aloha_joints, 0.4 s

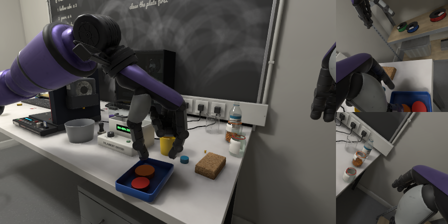R joints 42 29 -11 110 29 -103 19, 806 -434 943, 0 0 -100, 100 0 0, 168, tips 26 -18 216, 37 182 218, 7 183 219, -22 184 213, -49 181 180. L joints 53 19 -60 113 42 -82 24, 634 -54 825, -1 0 -100, -64 76 1, 30, tips 26 -42 218, 26 -122 219, 11 -75 128, -18 -72 112, -37 -68 102. Torso joints 416. Camera 270 -289 1045, 84 48 -24, 51 -86 4
[0.931, 0.327, -1.045, 1.974, 0.728, -1.426, 0.422, 0.18, 0.026, -0.042, 0.218, 0.026, -0.122, 0.219, 0.011, -0.075, 0.128, -0.018, -0.072, 0.112, -0.037, -0.068, 0.102, 0.725, 0.510, -0.186, 1.923, 0.511, -1.791, 0.333, 1.00, 0.026, -0.018, 0.216, 0.037, 0.182, 0.218, 0.007, 0.183, 0.219, -0.022, 0.184, 0.213, -0.049, 0.181, 0.180, 0.416]

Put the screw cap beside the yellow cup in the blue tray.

[0.973, 0.239, -1.032, 1.782, 0.631, -1.404, 0.493, 0.18, 0.026, -0.042, 0.218, 0.026, -0.121, 0.219, 0.011, -0.076, 0.129, -0.018, -0.071, 0.115, -0.037, -0.068, 0.105, 0.727, 0.510, -0.186, 1.922, 0.513, -1.793, 0.332, 1.00, 0.026, -0.018, 0.216, 0.037, 0.182, 0.218, 0.007, 0.183, 0.219, -0.022, 0.184, 0.213, -0.049, 0.181, 0.180, 0.416]
